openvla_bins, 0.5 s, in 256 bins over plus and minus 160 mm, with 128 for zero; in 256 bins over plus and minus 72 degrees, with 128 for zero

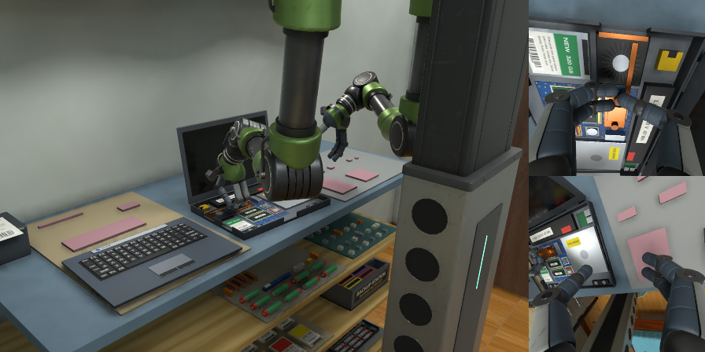R 178 -69 1503, -33 90 28, 80 10 60, 70, tips 0 -44 146, 12 43 147, -12 43 147. L -91 86 1369, -2 93 36, -68 -28 68, 0, tips 0 9 129, 12 -7 130, -12 -9 131. Base. Camera 1441, 2 -93 -36

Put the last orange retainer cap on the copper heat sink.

128 128 128 128 128 128 142 128 128 128 128 128 128 128 128 128 128 128 128 128 128 128 20 128 133 129 128 123 128 128 123 129 128 128 128
